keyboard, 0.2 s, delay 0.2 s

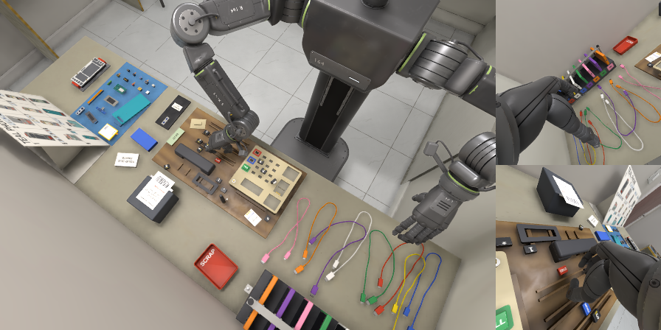R -124 856 378, 0 100 -1, -100 0 0, 14, tips 14 21 90, 14 58 91, 6 37 62, -8 34 56, -18 32 50. L 347 609 105, 0 100 0, 58 0 81, 81, tips 13 10 103, 18 -89 104, 3 -90 105, -11 -90 102, -24 -88 86. Base. Camera 1738, -3 93 36, 100 3 0

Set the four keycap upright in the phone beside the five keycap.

R> a21 f5 w10 e10
